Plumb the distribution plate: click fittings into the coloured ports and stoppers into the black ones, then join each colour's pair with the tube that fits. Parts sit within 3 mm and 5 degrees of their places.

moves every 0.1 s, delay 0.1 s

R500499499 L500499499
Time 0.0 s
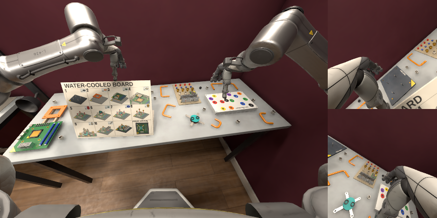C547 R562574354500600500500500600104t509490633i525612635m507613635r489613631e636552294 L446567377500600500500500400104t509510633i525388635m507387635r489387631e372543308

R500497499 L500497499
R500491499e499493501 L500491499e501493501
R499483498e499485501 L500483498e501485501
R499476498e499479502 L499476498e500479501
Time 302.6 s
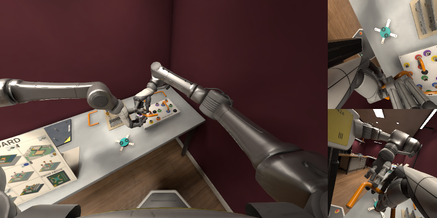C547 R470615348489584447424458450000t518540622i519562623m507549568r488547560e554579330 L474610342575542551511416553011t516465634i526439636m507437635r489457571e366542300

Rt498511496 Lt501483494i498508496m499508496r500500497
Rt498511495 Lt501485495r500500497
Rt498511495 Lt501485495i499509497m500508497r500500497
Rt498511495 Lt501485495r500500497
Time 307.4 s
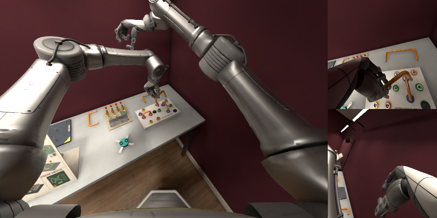C547 R449546406445583491418449527012t516531622i518571624m507547580r489544571e544535334 L489618390530595490576470443007t516462634i526439635m506440635r489453560e424534333

L515506509505514510500t498484495
L517507506505515509500t498484495
L516510503505515509500t498484495
L511513501505514510500t498484494
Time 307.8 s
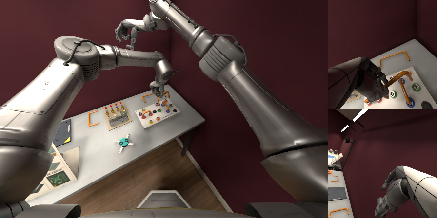C547 R449546406445583491418449527012t516531622i518571624m507547580r489544571e544535334 L494621395514599491565484425007t516462634i526439635m506440635r489453560e435535335

L507514500505513509500t497484494
L504515499504512508500t497484494
L503515498503508505500t497484494
L501514498502504503500t497484494
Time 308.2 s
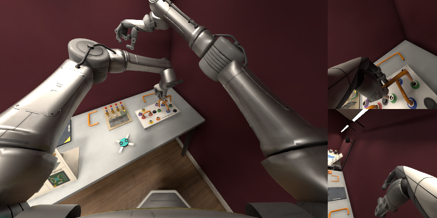C547 R449546406445583491418449527012t516531622i518571624m507547580r489544571e544535334 L497629395499600496550497413007t516462634i526439635m506440635r489453560e443537335

L500508499501502501500t497484495
Lt497484495
Lt497484495
Lt497484494
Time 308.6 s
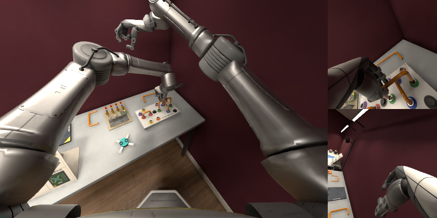C547 R449546406445583491418449527012t516531622i518571624m507547580r489544571e544535334 L497631395498600497548498413007t516462634i526439635m506440635r489453560e443538335

Lt497484494
Lt497484494
R501500496 Lt497484494
R501500495 Lt497484494
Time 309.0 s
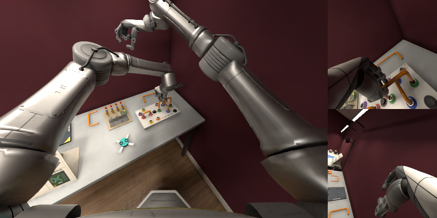C547 R449546406445583491418449527012t516531622i518571624m507547580r489544571e544535334 L497631395498600497548498413007t516462634i526439635m506440635r489453560e443538335

Lt497484495
Lt497485495
L499499498t497484495
Lt497484494
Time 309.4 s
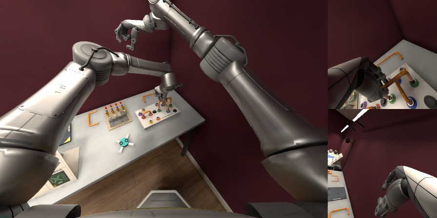C547 R449546406445583491418449527012t516531622i518571624m507547580r489544571e545535334 L497631395498600497549498413007t516462634i526439635m506440635r489453560e443538335

L500500498501501500500t496484494i498507497
L501502497503502500500t496484494
L501504497503502500500t496484494
L501505498502501500500t496484495
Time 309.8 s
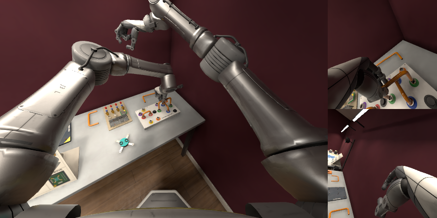C547 R449546406445583491418449527012t516531622i518571624m507547580r489544571e545535334 L497632395498600500547501412007t516462634i525439635m506440635r489453560e443538335

L500506499t496484495
L500505499t496484495
L500504499t496484494
L500503498t496484494
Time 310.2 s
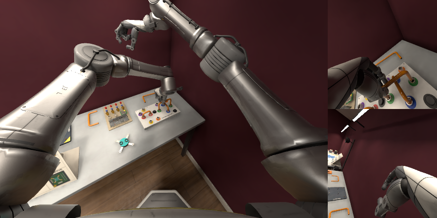C547 R449546406445583491418449527012t516531622i518571624m507547580r489544571e545535334 L497635395498600500546501411007t516462634i525439635m506440635r489453560e443540335

L500502498t496484494
L500502498t496484495
L500502499t495484495
Lt495484495
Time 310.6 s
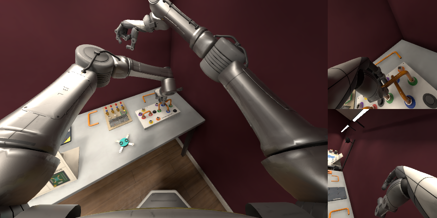C547 R449546406445583491418449527012t516531622i518571624m507547580r489544571e545536334 L497636395498600501546501411007t516463634i525439635m506440635r489453560e444540336

Lt495484494m500507497
Lt495484494
Lt495484494
L500500498t495484495
L500501498t495484495
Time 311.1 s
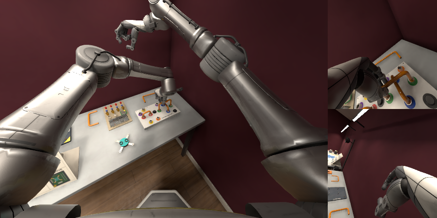C547 R449546406445583491418449527012t516531622i518571624m507547580r489544571e545535334 L497636395498600500546501411007t516462634i525439635m507440635r489453560e444541335

L499502499499500500500t495484495
L499502499t495484494
Lt495484494
Lt495484494
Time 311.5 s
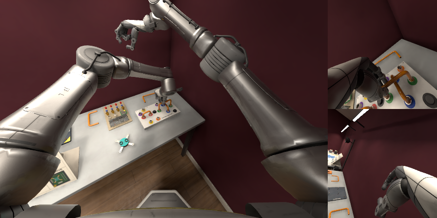C547 R449546406445583491418449527012t516531622i518571624m507547580r489544571e545535334 L497637395498600500546500411007t516462634i525439635m507440635r489453560e444541335

Lt495484494i499506498
Lt495484494
Lt494484494
L500501499499500500500t494484495
L500502499t494484495
Lt494484495
L499501499500500499500t494484494
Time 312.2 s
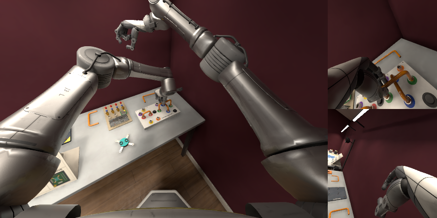C547 R449546406445583491418449527012t516531622i518571624m507547580r489544571e545536334 L497637395498600499546500411007t516462634i525439635m507440635r489453560e444542336

Lt494484494
Lt494484494
Lt494484494
Lt494484494
Lt494484494
L500501499t494484494
L500502499499500500500t494484494
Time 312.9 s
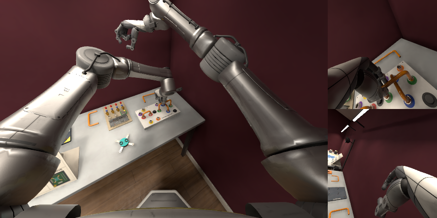C547 R449546406445583491418449527012t516531622i518571624m507547580r489544571e545536334 L497637395499600499546499411007t516462634i525439635m507440635r489453560e443542336

L500503499t494484494
L500504498t494484494
L500503498t494484495
Lt494485495
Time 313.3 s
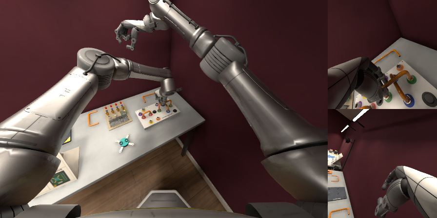C547 R449546406445583491418449527012t516531622i518571624m507547580r489544571e545536334 L497638395499600498547498411007t516462633i525439635m507440635r489453560e444543336

Lt494485495
Lt494484494
Lt494484494
Lt497492498i500503499m500504498
L500500499t500500501i500501500m500501500
L500499499t500501500i500499500m500499500
hold
Lt500500499i500499500m500499500
Lt500501500i500498500m500499500
Lt499504500i500495500m500494500
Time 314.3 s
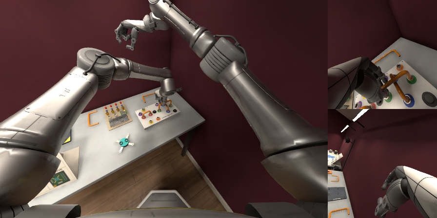C547 R449546406445583491418449527012t516531622i518571624m507547580r489544571e545535334 L497638395499600497546498411011t516465634i526437635m507438635r489453560e443543335

Lt499508500i500492500m500490500r500502505
L500497499t499506500
L500496499t500502500r500501506
L500493498r500501506
